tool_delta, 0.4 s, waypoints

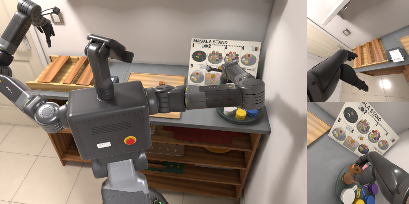R 346 902 1130, 0 100 0, 25 0 97, 19, tips 15 29 124, 24 64 126, 6 62 125, -10 43 56, -22 41 51. L -538 588 1168, 0 100 1, 18 1 -98, 96, tips 15 12 123, 21 -106 124, 4 -106 125, -13 -107 122, -28 -104 102. Base. Camera 1053, -3 66 75, 100 5 0

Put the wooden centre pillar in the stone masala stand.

R402499508500500500486t501507498i499494498m500499499r500500500l500501500 L500500500 B500500500
